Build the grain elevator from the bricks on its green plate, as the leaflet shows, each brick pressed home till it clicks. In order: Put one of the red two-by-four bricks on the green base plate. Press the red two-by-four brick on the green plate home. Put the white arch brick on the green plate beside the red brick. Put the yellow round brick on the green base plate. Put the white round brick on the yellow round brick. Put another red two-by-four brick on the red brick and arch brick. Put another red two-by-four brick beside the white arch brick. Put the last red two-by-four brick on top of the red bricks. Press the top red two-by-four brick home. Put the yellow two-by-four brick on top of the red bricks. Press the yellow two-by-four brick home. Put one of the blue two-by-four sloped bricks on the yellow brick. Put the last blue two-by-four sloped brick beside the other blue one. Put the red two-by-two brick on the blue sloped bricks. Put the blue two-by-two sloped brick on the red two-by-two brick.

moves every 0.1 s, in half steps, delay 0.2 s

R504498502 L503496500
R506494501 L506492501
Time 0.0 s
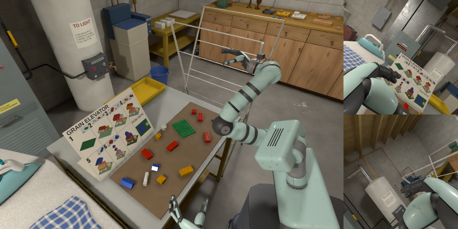C542 R555603450401506513512488599080t513490603i518589604m503590605e554659399 L511650312506513599600497494080t513510603i518411604m503411605e561690218

R508482501e503494500 L507482500e512474496
R510468500500500503500e507484500 L508468501500500503500e523452491
R514458499e510478500 L512456499e526438491
R508456501e511476502 L509452498e524432495
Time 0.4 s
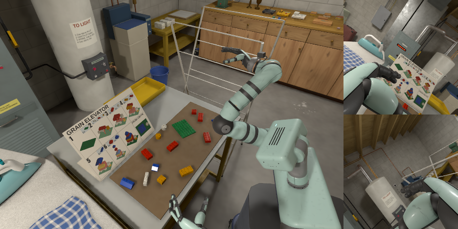C542 R556600450401505513512488599080t513490603i518589604m503590605e555657399 L512647312506513599600498494080t513510603i518411604m503411605e562688217

R506446501500500500500e516466501 L504444502500500500500e525420496
R504448502e516468501 L502446503e522422496
R502452503e514472502 L503452500e519430498
R500456503e513476500 L503456500e516438498
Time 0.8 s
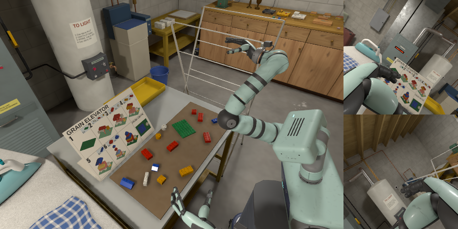C542 R558589450401504513512488599080t513490603i518589604m503590605e559649399 L513635312506513599600499494080t513510603i518411604m503411605e568672216

R501456502e513474500 L501456502e511442502
R501460502e511476502 L501458502e506448501
R502464503e511480501 L503462500e504458502
R502462503e511476501 L503460500e501460502
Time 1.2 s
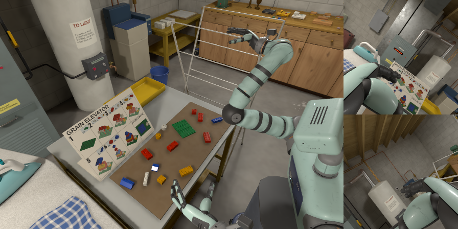C542 R558579450401504513512488599080t513490603i518589604m503590605e562641399 L513625312506513599600499494080t513510603i518411604m503411605e572657215

R502462503e511478501 L503462500e501464504
R501462502e511478501 L502464503e499466506
R501460502e513476500 L502460503e499464506
R501460504e513474500 L501460502e499464506
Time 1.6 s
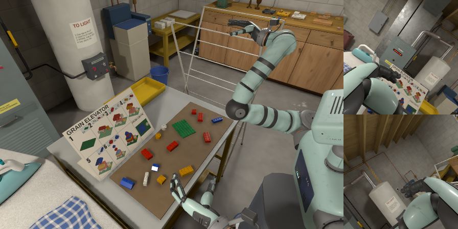C542 R557571450401505513512488599080t513490603i518589604m503590605e565635399 L513617312506513599600499494080t513510603i518411604m503411605e574648216

R501456504e514472502 L501456502e499460506
R500460503e512472503 L501458502e499460506
R500468503e510480503 L501466502e499468506
R498468504e510478503 L500468503499500498500e498472507
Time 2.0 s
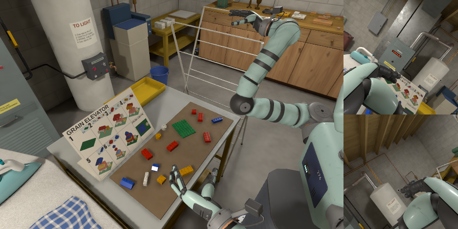C542 R557562450401505513512488599080t513490603i518589604m503590605e568627399 L513608312506513599600499494080t513510603i518411604m503411605e574639216

R498468501499500498500e510478503 L500470503e499470506
R500478503e508486501 L500478503e502474503
L501488502e501484502
R501498502 L501496502
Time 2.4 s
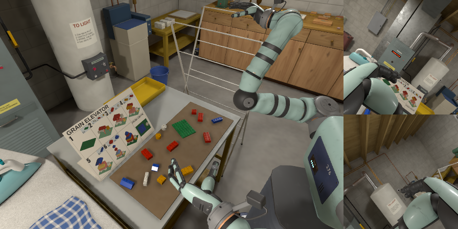C542 R556555450401506513512488599080t513490603i518589604m503590605e570622399 L512602312506513599600498494080t513510603i518411604m503411605e574631217

hold
hold
hold
L506494501500500500500
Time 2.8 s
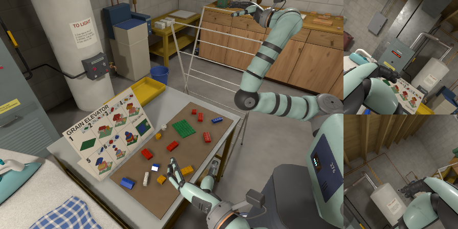C542 R555555450401506513512488599080t513490603i518589604m503590605e571622399 L511602312506513599600498494080t513510603i518411604m503411605e575629217

Rm500499500
Ri498500500m500484499
Ri496500500m500463488
Ri496500500m501452468 L504496502
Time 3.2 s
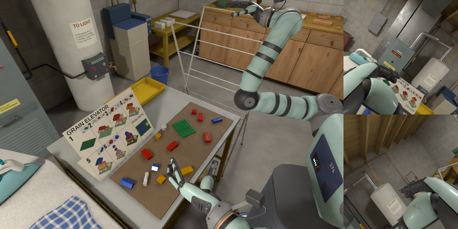C542 R555555450401506513512488599080t513490603i518589604m503589605e571621399 L511602312506513599600497494080t513510603i518411604m503411605e575629217

Ri497500500m502462462
Rm502482471
hold
Rm500498494
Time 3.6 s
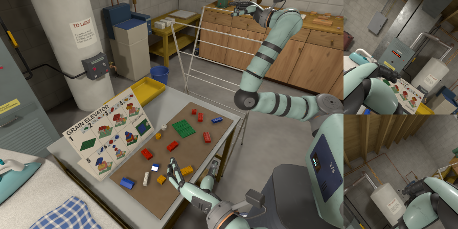C542 R555555450401506513512488599061t513490603i514589604m505539573e571621399 L511602312506513599600497494080t513510603i518411604m503411605e575629217

Rm500499496
R504498505m500500497
R501504512500502500500
R494514522500504500500e500528526
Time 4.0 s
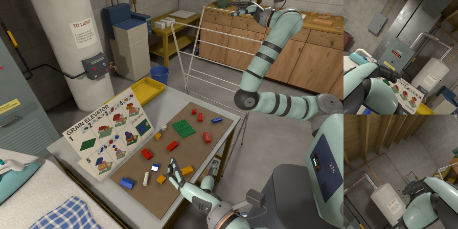C542 R555555450401505513512488599060t513489603i513589604m505536564e571621399 L512602312506513599600497494080t513510603i518411604m503411605e575629217

R490524536501508502500e502548544
R486534547502510503500e507564558
R485546555502510503500e515578567
R481558560503510500500e526590576
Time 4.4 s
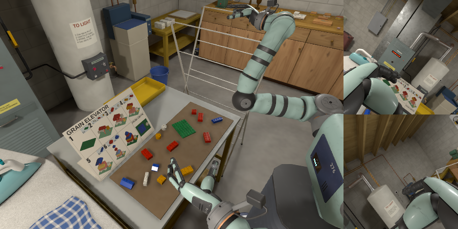C542 R553559456402505517517488598061t513489603i513589604m505537563e571627404 L512602312506513599600497494080t513510603i518411604m503411605e575629217

R480570562504510499500e541600585
R478580560508508497500e560608590
R478594556508502494500e581610591
R478606550508498491500e602604588
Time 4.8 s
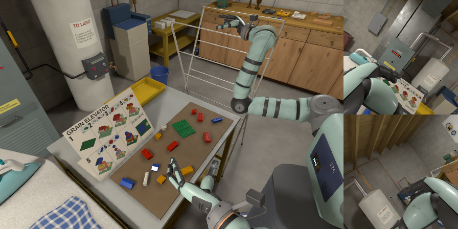C542 R548574469403505525524484596061t513489603i513589604m505537563e577646421 L511602312506513599600497494080t513510603i518411604m503411605e575629217

R482620545507496487500e620596582
R484632538504492482500e633580576
R489642531498488478500e643562566
R497652522494486477500e647542555
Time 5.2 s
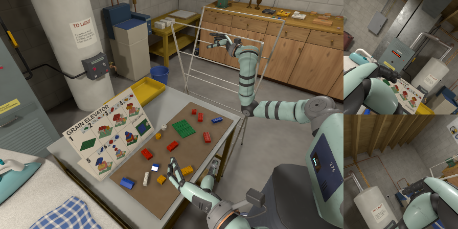C542 R542600480404511525522477595061t513489603i513589604m505537563e599669440 L512602312506513599600497494080t513510603i518411604m503411605e575629217

R510656515489486473500e644522545
R519656511483486472500e635504536
R528648506482488474500e621490528
R535636503482490474500e606482521
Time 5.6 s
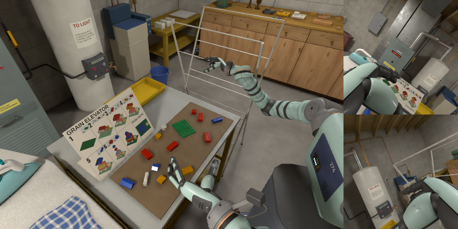C542 R542636484406530514508480598061t513489603i513589604m505537563e631679453 L512602313506513599600497494080t513510603i518411604m503411605e575629217

R540618499482492476500e586474516
R539598498481496479500e568474513
R535576496485498484500e549476507
R528550496490498487500e532482505
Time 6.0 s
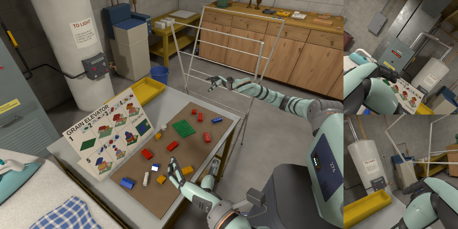C542 R550666484412548502499493600061t513489603i513589604m505537563e655676458 L512602313506513599600498494080t513510603i518411604m503411605e575629217

R516524498e515488503
R507508499498500497500
R503498500
hold
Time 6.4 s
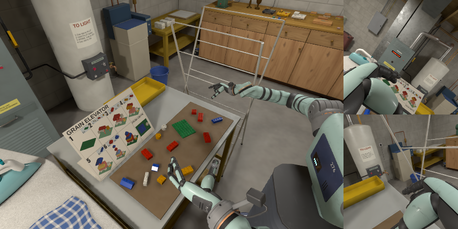C542 R555676484416554498498500600061t513489603i513589604m505537563e664673459 L512602313506513599600497494080t513510603i518411604m503411605e575629217

hold
R502496499
hold
R503494498
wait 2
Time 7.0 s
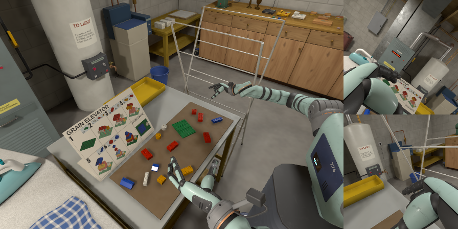C542 R555676484416554498498500600061t513489603i513589604m505537563e664672459 L512602313506513599600497494080t513510603i518411604m503411605e575629217

R502496499
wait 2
B502501500
B510505500
B520511500
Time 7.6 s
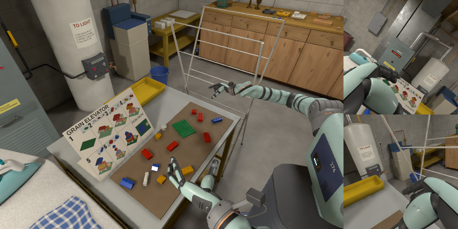C542 R555676484416554498498500600061t513489603i513589604m505537563e664672459 L512602313506513599600497494080t513510603i518411604m503411605e575629217

B530516500
R488498494 B539521500
B546524501
B551527501
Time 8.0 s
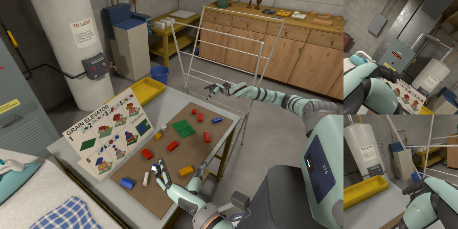C542 R545675481416554498498500600061t513489603i513589604m505537563e655672457 L502601310506514599600498494080t513510603i518411604m503411605e566629215

B555529500
B556530500
B555529501
B552528501
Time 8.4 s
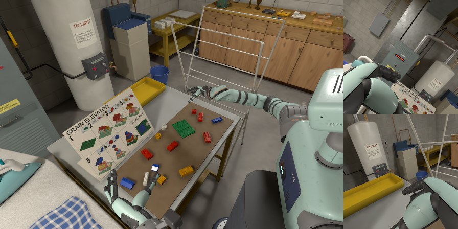C542 R517676474416554498498500600061t513489603i513589604m505537563e630672450 L475602303506513599600497494080t513510603i518411604m503411605e541629209

B548526500
B541522500
B533517500
B524512500
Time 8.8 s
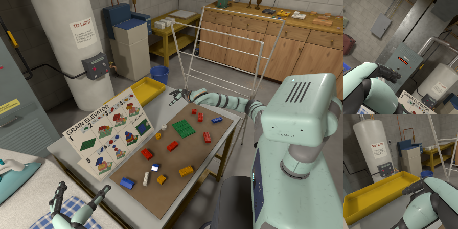C542 R492676467416555498497500600061t513489603i513589604m505537563e604672444 L449602296506513599600497494080t513510603i518411604m503411605e516629202

B514507500
hold
hold
hold
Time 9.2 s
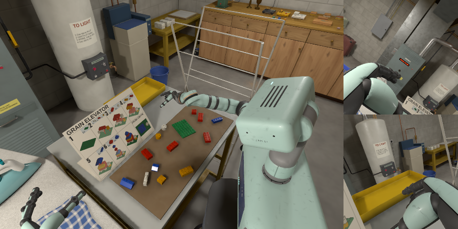C542 R482676465416555498497500600061t513489603i513589604m505537563e593672441 L439602294506513599600497494080t513510603i518411604m503411605e504629199

hold
hold
hold
hold
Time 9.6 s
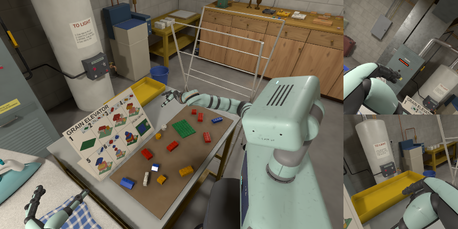C542 R483675465416554498497500600061t513489603i513589604m505537563e592672441 L441601294506513599600498494080t513510603i518411604m503411605e504629199

hold
hold
hold
E496506
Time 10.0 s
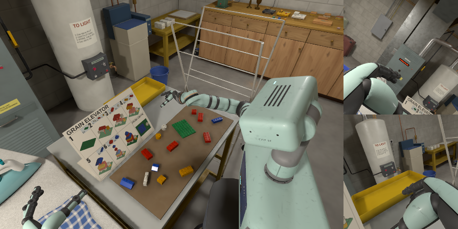C542 R483676465416554498497500600061t513489603i513589604m505537563e592672441 L440602294506513599600497494080t513510603i518411604m503411605e504629199

E480526
E457555
E439578
E436583
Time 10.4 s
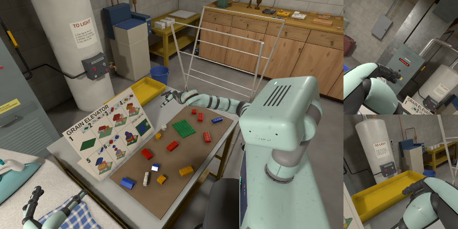C542 R483676465416555498497500600061t513489603i513589604m505537563e592672441 L440602294506513599600497494080t513510603i518411604m503411605e504629199

E450565
hold
hold
hold
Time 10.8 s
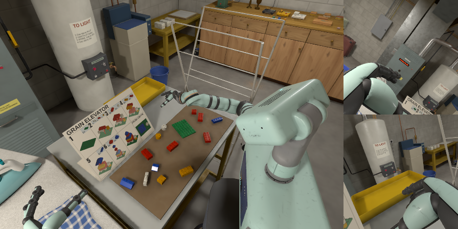C542 R483676465416554498497500600061t513489603i513589604m505537563e592672441 L440602294506513599600498494080t513510603i518411604m503411605e504629199

hold
hold
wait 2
R512500496
R526506491t500510503i500490503m500500499
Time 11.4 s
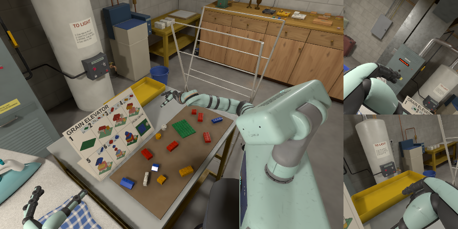C542 R483676465416554498497500600061t513489603i513589604m505537563e592672441 L440602294506513599600497494080t513510603i518411604m503411605e504629199

R544512484500498500500t500502501i500498501
R565518478t500508502i500493502
R580524474500498500500t500499500i500501500e582502468
R587530471501496498500i499501500m500500501e592498460
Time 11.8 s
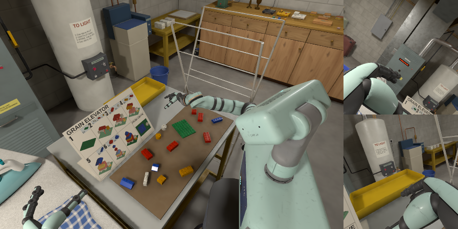C542 R490678463416555497497500600053t513494605i513584606m505537562e598673439 L440602294506513599600497494080t513510603i518411604m503411605e504629199

R590532469e594498450
R592532470
R590532469498496499500
R590532469
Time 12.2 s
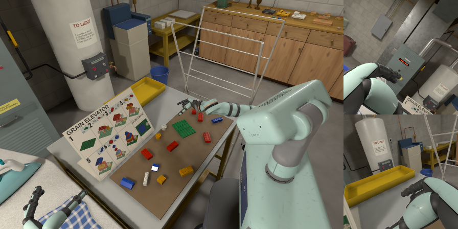C542 R509685456417555496495500600054t513494605i513584605m505537563e618673430 L440602294506513599600498494080t513510603i518411604m503411605e504629199

R590532469501498498500e582474425
R590532469501496498500
R589532468
R588534469500498500500
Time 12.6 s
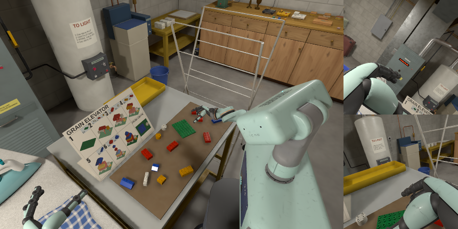C542 R530693449418556494493500600054t513493604i512585605m505537563e637670413 L440602294506513599600498494080t513510603i518411604m503411605e503629199

R586534468501496498500
R582534471499496497500
R569532476
R552526479
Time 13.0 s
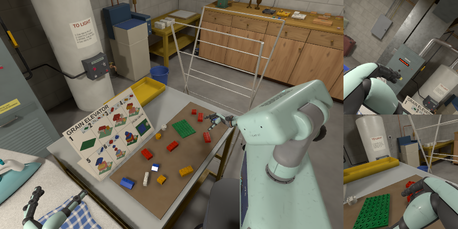C542 R549701442418557492490499600055t513493604i512585605m505537563e651662393 L440602294506513599600498494080t513510603i518411604m503411605e503629199

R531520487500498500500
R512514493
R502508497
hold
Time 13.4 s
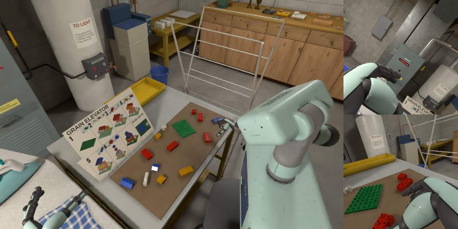C542 R559707438418557491489500599055t513493604i512585605m505537563e655657383 L440602294506513599600498494080t513510603i518411604m503411605e503629199

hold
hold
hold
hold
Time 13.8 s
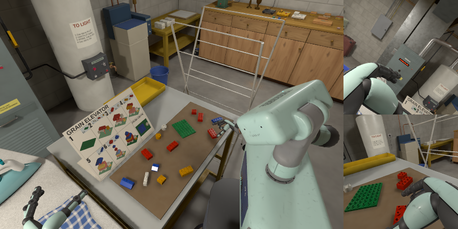C542 R559707438418557491489500599055t513493604i512585605m505537563e655657382 L440602294506513599600498494080t513510603i518411604m503411605e503629199

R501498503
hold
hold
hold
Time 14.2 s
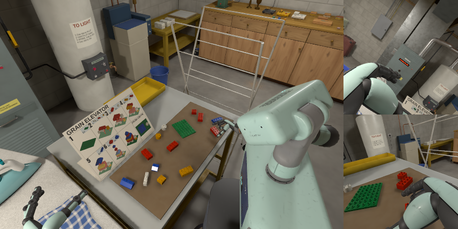C542 R559707438418557491489500599055t513493604i512585605m505537563e655657382 L440602294506513599600498494080t513510603i518411604m503411605e503629199

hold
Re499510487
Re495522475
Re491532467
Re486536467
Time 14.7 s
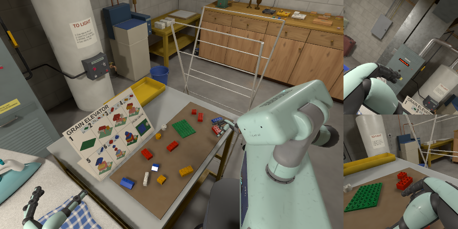C542 R559707438418557491489500599055t513493604i512585605m505537563e654658381 L440602294506513599600498494080t513510603i518411604m503411605e503629199

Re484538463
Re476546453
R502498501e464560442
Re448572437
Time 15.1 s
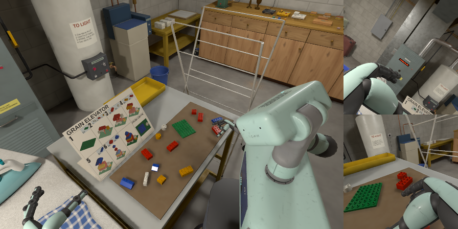C542 R559707438418557491489500599055t513493604i512585605m505537563e652666374 L440602294506513599600498494080t513510603i518411604m503411605e503629199

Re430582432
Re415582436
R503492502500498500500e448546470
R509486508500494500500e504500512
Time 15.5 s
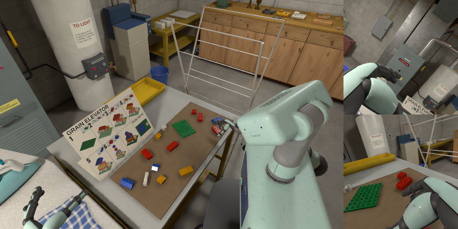C542 R559707438418557491489500599055t513493604i512585605m505537563e641681360 L441602294506513599600498494080t513510603i518411604m503411605e503629199

R523482523500486500500e544468549
R539478538498478499500e554454570
R549484552498474499500e544458578
R555492558500472500500e527470578
